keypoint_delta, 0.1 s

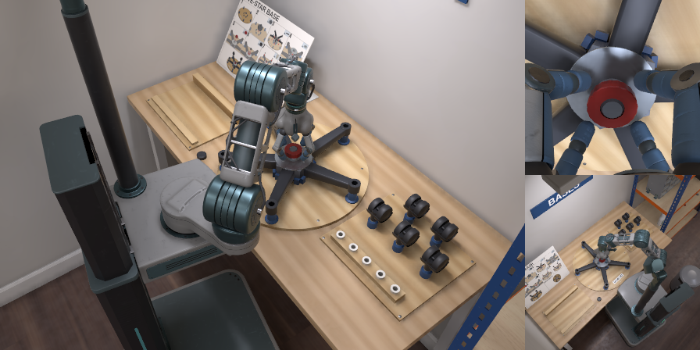R 79 1039 1087, -1 100 1, -67 -1 74, 68, tips 0 -43 157, 44 0 157, 0 43 157, -44 0 158. Base. Camera 1130, -1 73 68, 100 1 0

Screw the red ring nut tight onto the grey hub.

R500500500519500539479501461t500500500i500500500m500501500r500500500
